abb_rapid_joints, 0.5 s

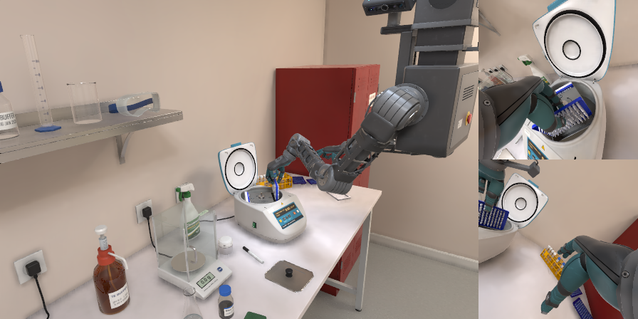R joints -2 40 -25 117 1 -43 40, 519 -209 246, 37 7 -93, 91 16 38, 96, tips 15 -12 123, 24 106 124, 6 106 125, -10 40 66. L joints 30 1 -37 78 -19 -92 82, 606 90 224, 8 -6 -99, -67 -75 -1, 13, tips 14 -30 124, 23 -58 126, 6 -59 125, -10 -43 56. Torso joints 669. Base. Camera -290 1218 798, 68 -67 -31, -71 -70 -3
T_ROB_R: MoveAbsJ [-2.2,39.7,-25.1,117.4,1.3,-43.4,39.5], vmax, fine, tool0;
T_ROB_R: g_MoveTo 96.0;
T_ROB_R: Set_thumb [15.0,-11.9,123.1];
T_ROB_R: Set_index [24.2,105.8,124.2];
T_ROB_R: Set_middle [6.2,106.4,125.5];
T_ROB_R: Set_ring [-9.8,40.3,66.1];
T_ROB_L: MoveAbsJ [29.5,0.8,-36.7,78.4,-18.8,-91.5,82.2], vmax, fine, tool0;
T_ROB_L: g_MoveTo 13.0;
T_ROB_L: Set_thumb [14.5,-30.2,124.4];
T_ROB_L: Set_index [23.0,-57.8,126.0];
T_ROB_L: Set_middle [5.9,-58.5,125.4];
T_ROB_L: Set_ring [-10.5,-43.4,55.8];
Set_torso [668.9];
Set_base [0.0,0.0,0.0];

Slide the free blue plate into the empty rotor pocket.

T_ROB_R: Set_thumb [15.0,-12.4,123.2];
T_ROB_R: Set_index [24.1,105.1,124.4];
T_ROB_R: Set_middle [6.1,106.9,125.5];
T_ROB_R: Set_ring [-9.8,40.3,66.2];
T_ROB_L: MoveAbsJ [28.9,0.7,-36.7,77.0,-19.5,-89.7,83.6], vmax, fine, tool0;
T_ROB_L: g_MoveTo 0.5;
T_ROB_L: Set_thumb [16.8,-52.3,116.6];
T_ROB_L: Set_index [20.8,-44.0,120.8];
T_ROB_L: Set_middle [5.5,-49.4,121.3];
T_ROB_L: Set_ring [-10.5,-43.5,55.8];
Set_base [-0.1,0.1,0.0];
